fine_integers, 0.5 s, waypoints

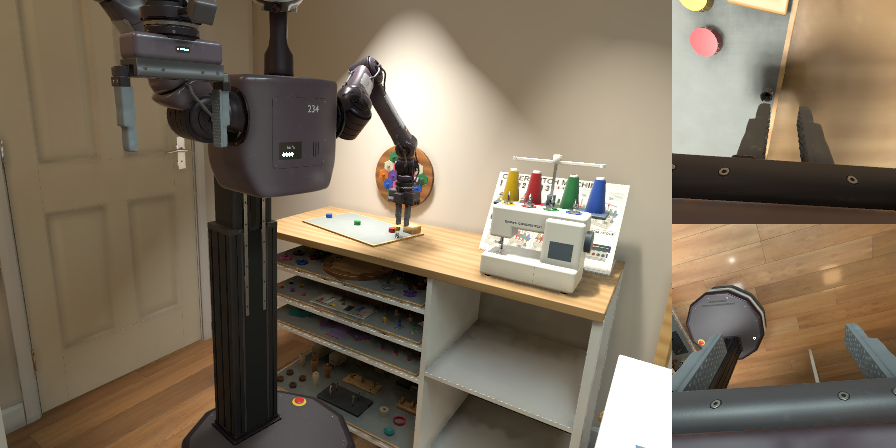R 399 -433 1201, 0 0 -100, 0 -100 0, 110. L -24 633 835, 0 0 -100, 100 3 0, 24. Base. Camera 959 -711 1251, -68 69 -25, 71 71 3
39864,-43281,120080,-31408,-1,30,11000,-2374,63314,83479,-21905,-22472,-53,2447,0,0,0

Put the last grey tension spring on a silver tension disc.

39910,-43302,120053,-31406,-1,16,11000,-4327,63325,81532,-21900,-22475,-38,2447,5,-5,-4
